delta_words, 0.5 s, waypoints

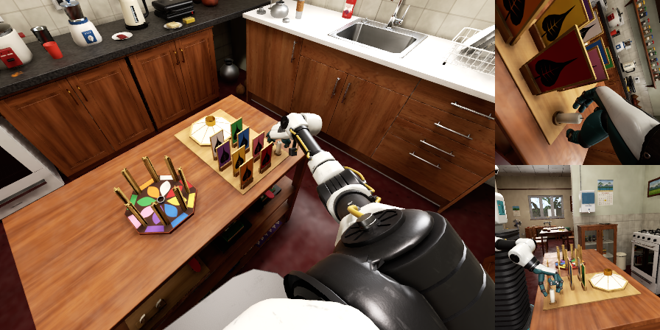R 136 673 678, 16 93 34, -91 1 42, 42, tips 15 18 125, 24 75 126, 6 76 125, -10 40 66, -21 39 60. Base. Head -35 50. Camera 1542, 0 77 64, 100 0 0

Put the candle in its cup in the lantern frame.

R left 1 up 1 tipaway 0 close 13t500508500i500491500m500493500r500500500l500500499
